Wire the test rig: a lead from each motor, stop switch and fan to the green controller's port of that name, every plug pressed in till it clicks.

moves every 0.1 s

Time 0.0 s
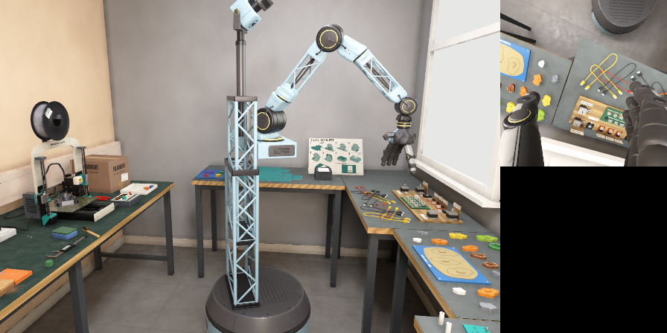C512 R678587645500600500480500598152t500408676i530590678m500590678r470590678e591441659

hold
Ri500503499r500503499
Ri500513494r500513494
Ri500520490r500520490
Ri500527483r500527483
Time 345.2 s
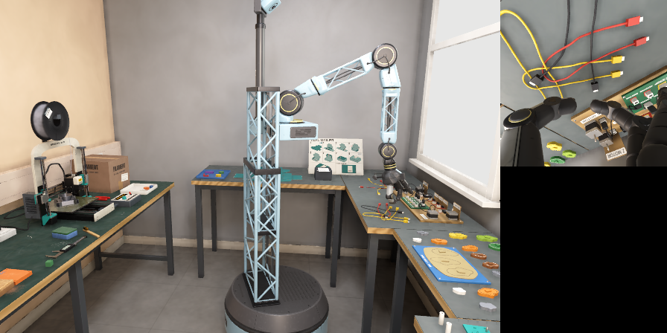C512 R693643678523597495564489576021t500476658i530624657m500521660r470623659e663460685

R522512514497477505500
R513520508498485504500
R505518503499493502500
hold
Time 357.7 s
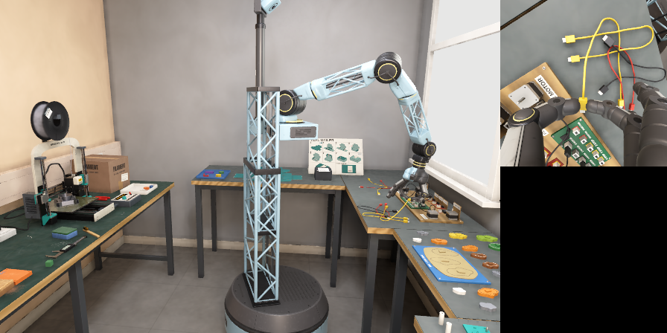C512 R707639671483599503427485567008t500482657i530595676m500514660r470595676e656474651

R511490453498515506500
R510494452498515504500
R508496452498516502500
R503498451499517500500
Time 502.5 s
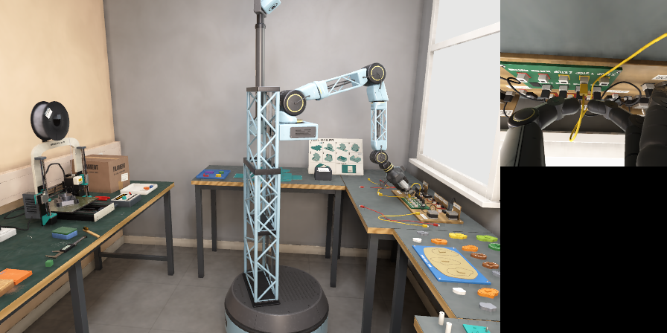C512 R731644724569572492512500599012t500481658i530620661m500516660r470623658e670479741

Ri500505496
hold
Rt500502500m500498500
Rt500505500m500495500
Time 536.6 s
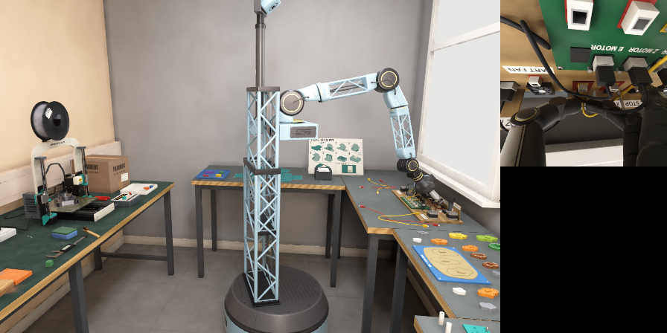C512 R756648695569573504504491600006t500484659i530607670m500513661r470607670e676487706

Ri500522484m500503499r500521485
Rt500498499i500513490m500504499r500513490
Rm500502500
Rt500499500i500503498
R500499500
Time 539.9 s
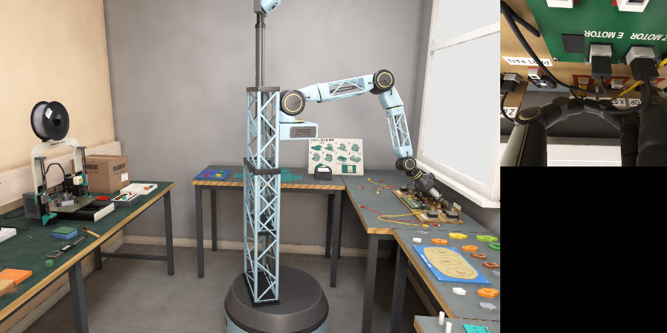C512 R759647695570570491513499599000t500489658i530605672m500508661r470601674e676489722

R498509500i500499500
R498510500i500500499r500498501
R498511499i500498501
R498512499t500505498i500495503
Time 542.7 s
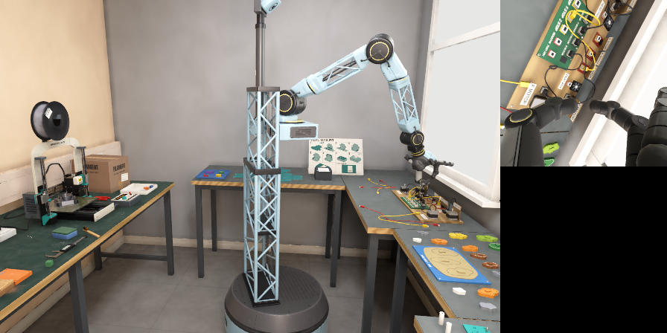C512 R734613679552583521578444527018t500478658i530625657m500520660r470625657e646454652

R481492491520524514500
R479496490519525515500
R479502492517526516500
R479506492516526516500
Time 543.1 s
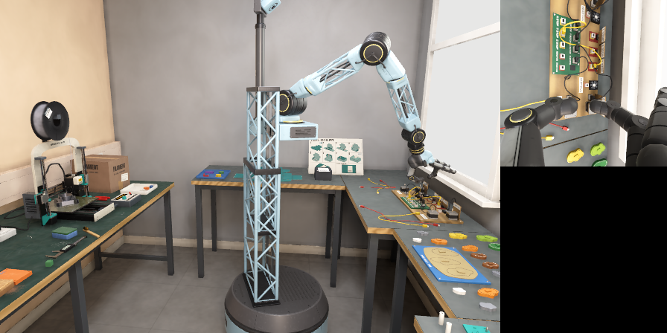C512 R725613675542587525591462481018t500478658i530625657m500520660r470625657e635456636

R481509493513527517500
R481513491511528517500
R485517494508529517500
R488520494506529517500
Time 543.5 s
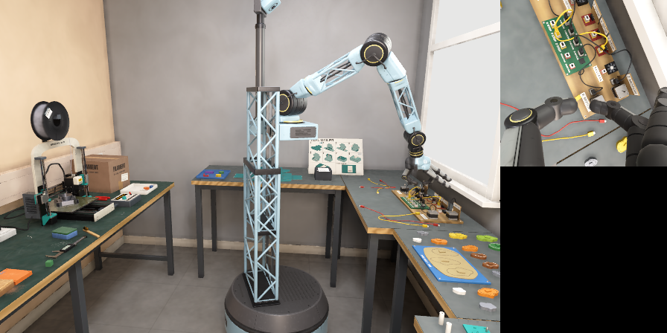C512 R717619671529593523579490439018t500478658i530625657m500520660r470625657e636457637

R493522495503529517500
R496525496500530517500
R500526498498529515500e537508546
R503527500496528514500e535514544
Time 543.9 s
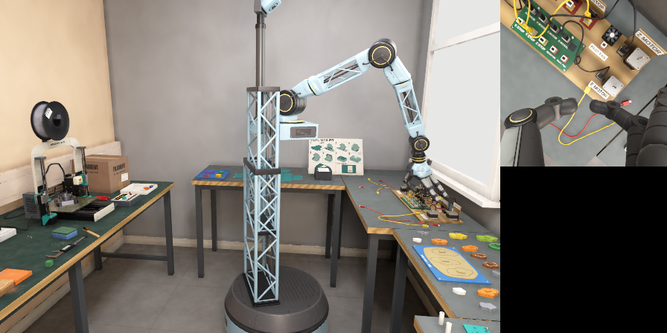C512 R715630670515598515545507411018t500478658i530625657m500520660r470625657e649459652

R503529499494527513500e535519546
R505531500492527512500e535522551
R504531501492522509500e532524549
R503529501494515506500
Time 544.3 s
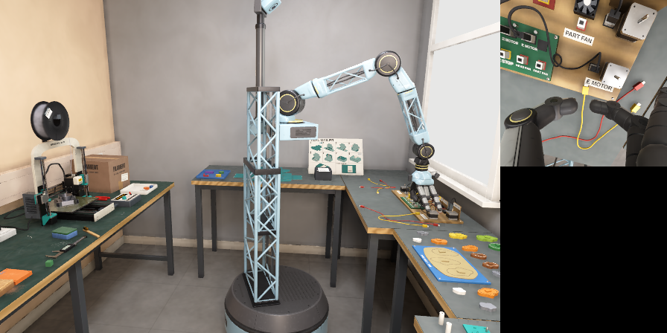C512 R716643669502600503510503401018t500478658i530625657m500520660r470625657e662468669

R501521499496508504500
R501510499497503501500
hold
hold
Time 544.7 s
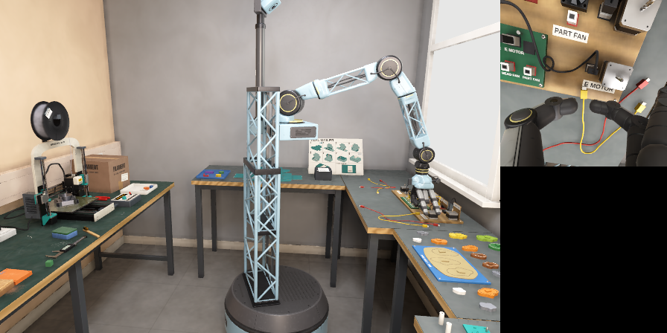C512 R717647669500600500505500400018t500478658i530625657m500520660r470625657e667473676

hold
R499512499500499501500
R499522499
R499524500500500501500
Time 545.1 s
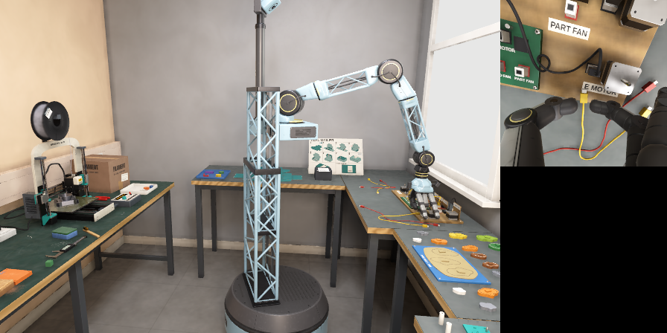C512 R716653669499600500505500400018t500478658i530625657m500520660r470625657e668477676

R501517500
R499509500
hold
hold
Rt500503500m500499500
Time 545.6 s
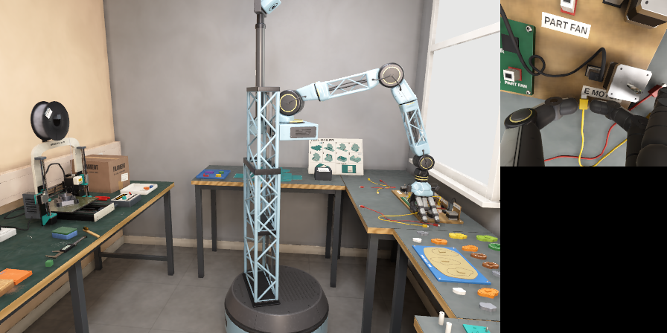C512 R716657669499600500505500400018t500478658i530625657m500520660r470625657e669482676

Rt500506500m500495500
hold
Rt500504500m500495500
Rt500500499m500498499
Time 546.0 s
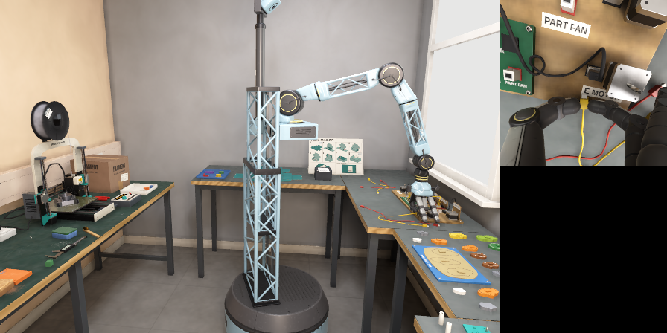C512 R716657669499600500505500400010t500483658i530625657m500516660r470625657e669482676

Rt500502498i500497502m500494497r500497503
Rt500505496i500493506m500490494r500493506
Rt500506496i500493506m500489494r500491507
Rt500507497i500492506m500489495r500492506
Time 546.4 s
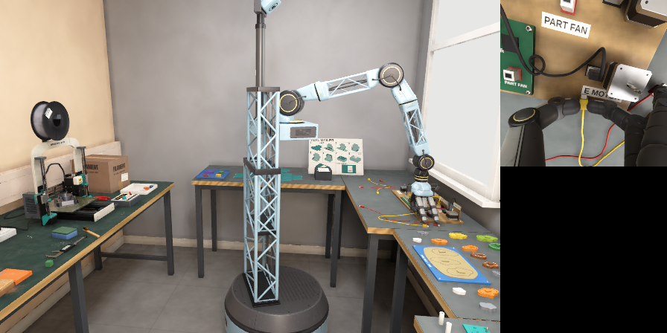C512 R716657669499600500505500400008t500483657i530619662m500515659r470619662e669482676

Ri500492506r500492506
Ri500492506r500492505
Ri500492505r500492505
R500499500i500492505r500492505
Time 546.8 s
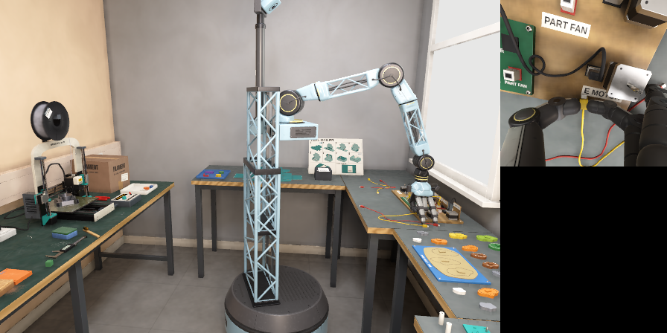C512 R716657669499600500505500400008t500483657i530610668m500515659r470609669e669482676

R500496500i500493505r500492505
R500493500i500492505r500492505
R500485500i500496502r500493504
R500479500i500501499
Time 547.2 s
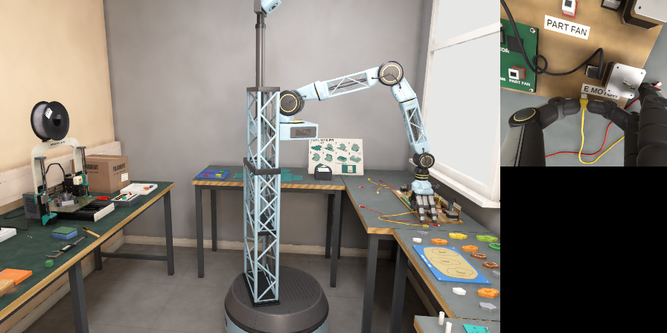C512 R716653669499600500505500400008t500483657i530602674m500515659r470600675e668479676

R500484500i500499500r500498501
R500494500i500497501r500499500
hold
R500500500i500496502r500499500
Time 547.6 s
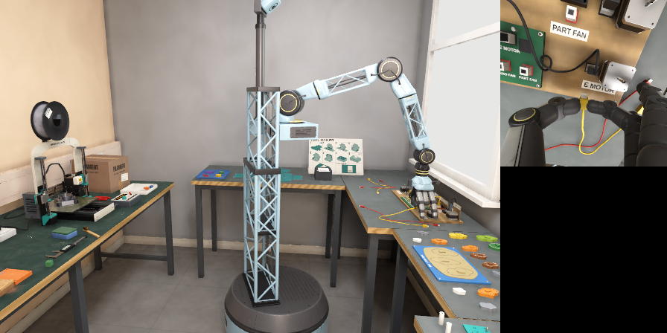C512 R716649669499600500505500400008t500483657i530600674m500515659r470597676e667475677

R499498500i500495502r500497501
R495487497499499500500
R489474494498497501500
R483460492494493502500
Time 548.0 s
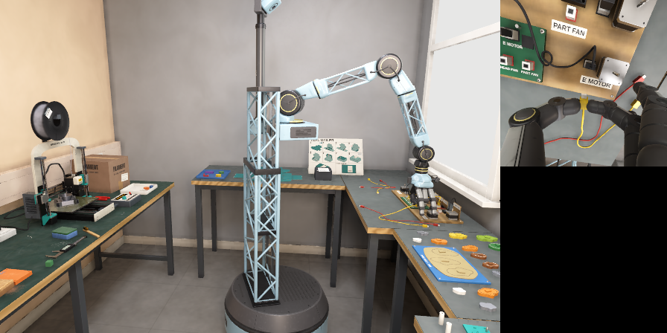C512 R714644667499600498507498400008t500483657i530595676m500515659r470594676e666469677

R480451491490488504500e488455533
R480445490487483506500e486453541
R480443488487480507500
R482442487489477508500
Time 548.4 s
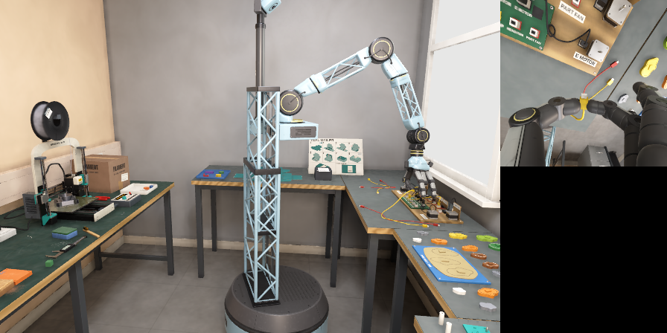C512 R706621662495598481530484406008t500483657i530595676m500515659r470594676e659450692

R484442486491476509500
R487442485494475509500
R488442485498475509500
R489444484502476508500
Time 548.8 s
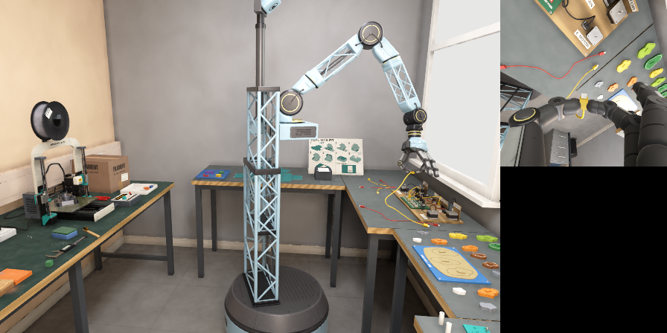C512 R700596656494596471564482425008t500483657i530595676m500515659r470594676e646431695

R490447484505477507500e456465466
R493450486508480505500e457470469
R494454486510482503500e462474481
R495456488511483501500e466477489
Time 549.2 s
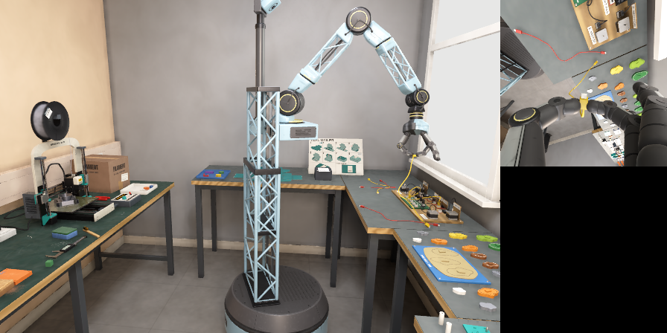C512 R696575650495598479585493447008t500483657i530595676m500515659r470594676e628418684

R495455488511485500500e466479491
R494453486512486499500e467481492
R494457487511488499500e471484492
R496464490509491499500
